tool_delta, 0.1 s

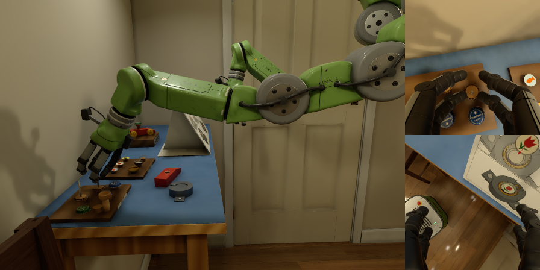R 86 169 994, -25 95 -16, -60 -2 80, 126, tips 18 -74 147, 18 74 147, -18 74 147, -18 -74 147. L -277 229 624, -53 84 11, 21 0 98, 16, tips 18 16 147, 18 -16 147, -18 -16 147, -18 16 146. Base. Camera 288, -1 23 97, 100 3 0

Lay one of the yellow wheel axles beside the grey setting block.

R500500500i500500500r500500500 L500500509500500500501t500500500i500500500m500500501r500500501 B500500500
